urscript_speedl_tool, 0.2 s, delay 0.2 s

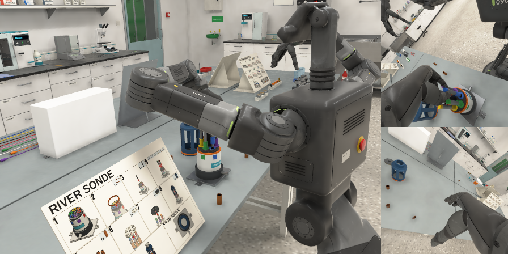R 413 240 1404, 0 100 0, -69 0 72, 96, tips 15 -12 123, 21 106 124, 4 106 125, -13 107 122, -28 104 102. L 71 386 1107, 0 100 0, -88 0 -48, 1, tips 15 -34 125, 16 -57 126, 6 -44 65, -10 -42 57, -22 -41 52. Base. Camera 626, -1 34 94, 100 3 0

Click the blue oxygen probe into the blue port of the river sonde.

speedl(in_tool([0.000, 0.000, 0.000, 0.00, 0.00, 0.00]), a=5) # right
rq_move(0) # right
set_thumb([0.000, 0.000, 0.000]) # right
set_index([0.000, 0.000, 0.000]) # right
set_middle([0.000, 0.000, 0.000]) # right
set_ring([0.000, 0.000, 0.000]) # right
set_little([0.000, 0.000, 0.000]) # right
speedl(in_tool([0.004, 0.002, 0.015, 0.00, 0.00, 0.00]), a=5) # left
rq_move(254) # left
set_thumb([0.000, 0.000, 0.000]) # left
set_index([0.000, 0.000, 0.000]) # left
set_middle([0.000, 0.000, 0.000]) # left
set_ring([0.000, 0.000, 0.000]) # left
set_little([0.000, 0.000, 0.000]) # left
set_base([0.000, 0.000, 0.00])
